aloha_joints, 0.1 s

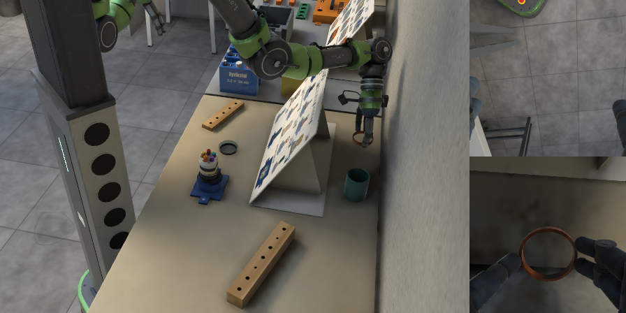R joints 8 25 58 -33 -103 -60, 564 -348 927, 2 1 -100, 64 77 2, 52, tips 0 -35 146, 12 35 147, -12 34 146. L joints 32 -16 126 -42 -104 -104, 272 420 1042, 0 0 -100, -51 86 0, 126, tips 0 75 145, 12 -74 147, -12 -74 147. Torso joints 813. Base. Camera -399 -1091 1802, 44 63 -64, 82 -57 0
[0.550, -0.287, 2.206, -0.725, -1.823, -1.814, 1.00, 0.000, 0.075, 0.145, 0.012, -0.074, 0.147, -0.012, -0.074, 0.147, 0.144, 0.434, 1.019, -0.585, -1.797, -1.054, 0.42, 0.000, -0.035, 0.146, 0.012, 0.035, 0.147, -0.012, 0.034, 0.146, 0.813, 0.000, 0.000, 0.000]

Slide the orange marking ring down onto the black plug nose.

[0.550, -0.286, 2.206, -0.725, -1.823, -1.814, 1.00, 0.000, 0.075, 0.145, 0.012, -0.074, 0.147, -0.012, -0.074, 0.147, 0.160, 0.342, 1.321, -0.648, -1.873, -1.292, 0.30, 0.000, -0.032, 0.145, 0.012, 0.031, 0.147, -0.012, 0.030, 0.146, 0.813, 0.000, 0.000, 0.000]
